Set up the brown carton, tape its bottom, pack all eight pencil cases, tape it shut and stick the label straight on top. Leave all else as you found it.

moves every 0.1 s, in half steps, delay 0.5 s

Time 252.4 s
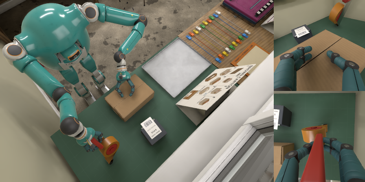C568 R444721266526594479431503428016t500483645i512516646m488516646e393710328 L478743342516549414402518493039t500529646i512472646m488472647e501712459

Re505492512
R499500498
Lm500502500
R500500500 L502516501
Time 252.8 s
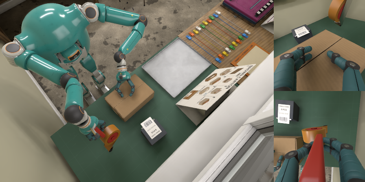C568 R448709281519597486431503428016t500482645i512516646m488516646e407696342 L478743342516549414402518493039t500529645i512472646m488473646e501712459

R500502500e497494503 Le494500498
Re493488504 L502518501e490494499
R501500498501500498500t500519491i500486495m500487495e488478507 Le485490502
R502506501e483476508 Le481488503
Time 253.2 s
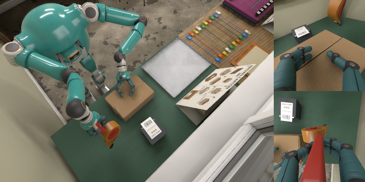C568 R449708284518597486431503428016t500482645i512516646m488516646e410692347 L478744342516549415402518493039t500529645i512472646m488472646e501712459

Re479470509 Lt500504501e476484504
Re477466508 Le474482504
R500502500e476464506 Lm500501500e475482502
R500500500e476466504 L500516500e477486502
